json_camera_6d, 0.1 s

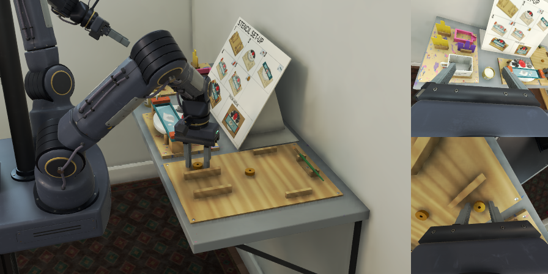R -21 73 1627, 1 89 47, -94 -14 30, 42. L -270 -320 2008, 82 50 27, 17 23 -96, 110. Base. Camera 838, -1 -88 -47
{"right": {"position": [-0.021, 0.073, 1.627], "rotation": [-0.328, 0.444, -0.834, -0.945, -0.141, 0.296], "gripper": 0.042}, "left": {"position": [-0.270, -0.320, 2.008], "rotation": [0.539, -0.836, -0.102, 0.172, 0.228, -0.958], "gripper": 0.110}, "base": [0.000, 0.000, 0.000]}

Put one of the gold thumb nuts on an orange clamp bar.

{"right": {"position": [-0.021, 0.072, 1.627], "rotation": [-0.328, 0.444, -0.834, -0.945, -0.141, 0.296], "gripper": 0.002}, "left": {"position": [-0.270, -0.320, 2.008], "rotation": [0.539, -0.836, -0.102, 0.172, 0.228, -0.958], "gripper": 0.110}, "base": [0.000, 0.000, 0.000]}
